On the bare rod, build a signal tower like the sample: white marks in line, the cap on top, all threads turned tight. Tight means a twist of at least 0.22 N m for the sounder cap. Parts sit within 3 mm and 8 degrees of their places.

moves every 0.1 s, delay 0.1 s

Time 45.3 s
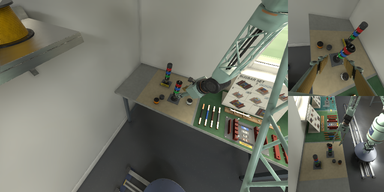C550 R568666394483584551568473568073e573480323

R477515501492483482500
R478515507492483484500
R478516510491482485500
R475519518489479484500
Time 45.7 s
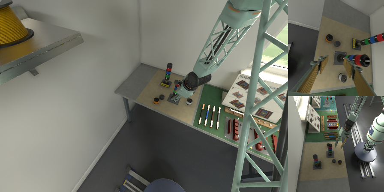C550 R558673395494592538540467586070e558483328

R473522527488477485500
R478520530489480488500
R485514528491484492497
R488512525492486494500
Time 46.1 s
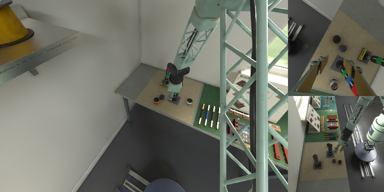C550 R548682405504598521505479598070e545494338

R488515526493486496500
R488517529493486499500
R490517527492486501500
R491516522493488503500
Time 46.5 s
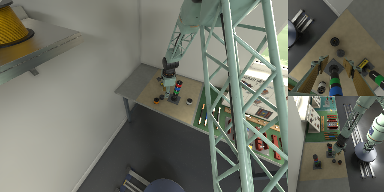C550 R541689418505600506480495598067e541506348

R493514515495491504500
R497512509497494504500
R499508504
hold
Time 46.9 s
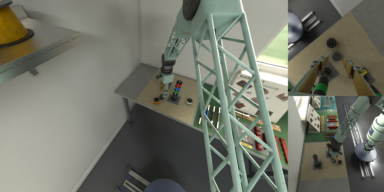C550 R539694423501600499471501596067e543515353

R500500499501500501500
hold
hold
R500501500
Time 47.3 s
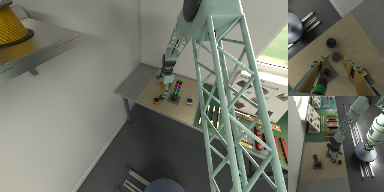C550 R539694423500600500470500596067e543515353

R501506501
R501512501
R501520500
R501525500
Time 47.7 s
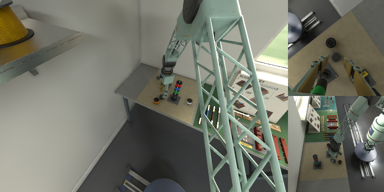C550 R540698423500600500471500596067e543518355

R500526500
R500521501501501499500
R500513500
R500508500
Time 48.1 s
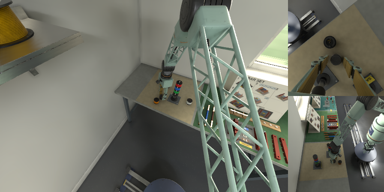C550 R540708423500600500471500596067e543525359

R500503500
R500501500
hold
R500500500500500500473
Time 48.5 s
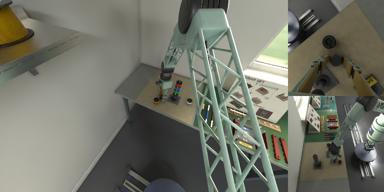C550 R540710423500600500471500596067e543526359

hold
hold
hold
hold
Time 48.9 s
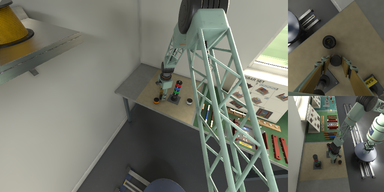C550 R540710423500600500471500596049e543526359

hold
hold
hold
R501493500500499500500
R501484499500497500500
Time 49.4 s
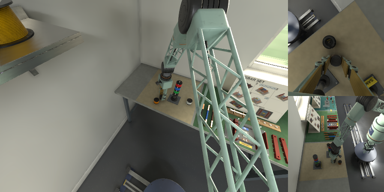C550 R540709423500600500471500596049e543525358

R503469497500494500500
R506458496499490500500
R508452493499487500500
R508451492498486500500
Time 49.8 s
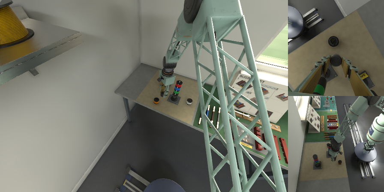C550 R542692421500600501458499591049e545512351

R508451492498486500500
R508451492498486500500
R508452492498486500500
R508452492498486500500
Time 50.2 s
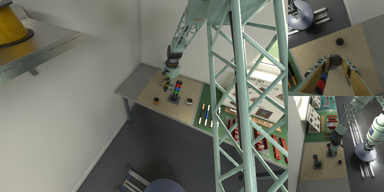C550 R546671418500600501439499579049e547496340

R510452493498486500500
R512454494499485500500
R516461497499483500500
R521469500499483500500
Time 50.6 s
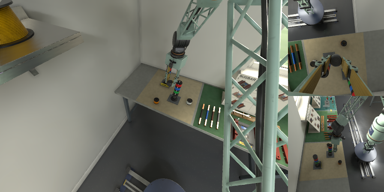C550 R551651416500600501422499563049e551484330

R528480505498483500500
R533489507499483500500
R532498509500485499500
R528502508500488499500
